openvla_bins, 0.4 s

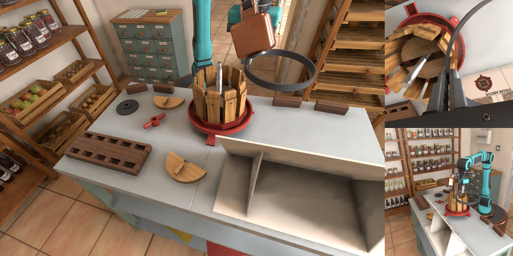R 148 -189 504, 6 66 75, 92 26 -31, 4. Camera 508, -10 -67 -74

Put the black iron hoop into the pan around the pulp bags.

51 102 142 130 125 130 0
